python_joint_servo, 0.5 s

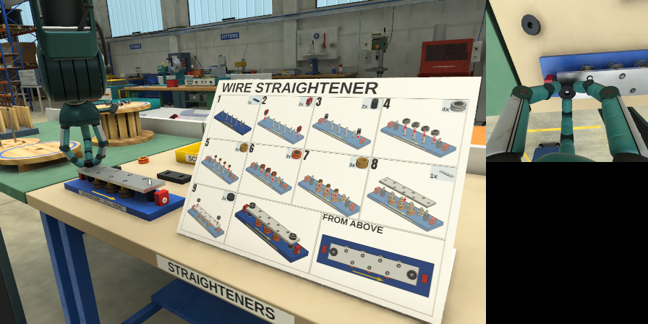R joints -93 15 85 -7 -61 -169, 68 451 74, 0 -1 -100, -12 -99 1, 23, tips 0 -20 151, 18 10 152, -17 10 152. Torso joints 843. Base. Camera 79 -476 295, 40 87 -28, 90 -43 -5
arm.servo_j([-1.625, 0.253, 1.488, -0.130, -1.064, -2.945])
arm.gripper.move(0.023)
arm.move_thumb(0.000, -0.020, 0.151)
arm.move_index(0.018, 0.010, 0.152)
arm.move_middle(-0.017, 0.010, 0.152)
torso.move(0.843)
base.move(0.000, 0.000, 0.000)

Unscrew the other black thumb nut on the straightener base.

arm.servo_j([-1.709, 0.314, 1.397, -0.517, -1.253, -2.262])
arm.gripper.move(0.031)
arm.move_thumb(0.000, -0.025, 0.151)
arm.move_index(0.021, 0.012, 0.152)
arm.move_middle(-0.021, 0.012, 0.152)
